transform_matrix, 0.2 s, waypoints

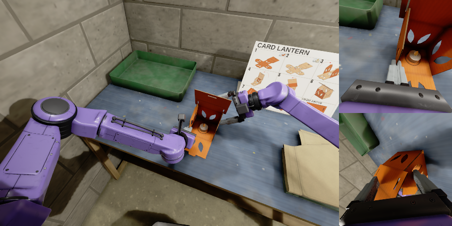R 577 -143 112, 9 80 -59, -44 -50 -74, 94. L 535 -29 20, 78 -28 -56, -34 -94 0, 2. Base. Camera 126 9 593, 65 8 -75, 12 -99 0
right matrix: 0.892 -0.443 0.089 0.577 -0.328 -0.499 0.802 -0.143 -0.311 -0.744 -0.591 0.112; gripper: 0.094
left matrix: 0.521 -0.344 0.781 0.535 -0.194 -0.939 -0.285 -0.029 0.831 -0.003 -0.556 0.020; gripper: 0.002
base: 0.000 0.000 0.000

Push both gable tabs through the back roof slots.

right matrix: 0.892 -0.444 0.087 0.576 -0.327 -0.500 0.802 -0.142 -0.313 -0.744 -0.591 0.110
left matrix: 0.537 -0.343 0.771 0.535 -0.198 -0.939 -0.280 -0.029 0.820 -0.003 -0.572 0.013; gripper: 0.000
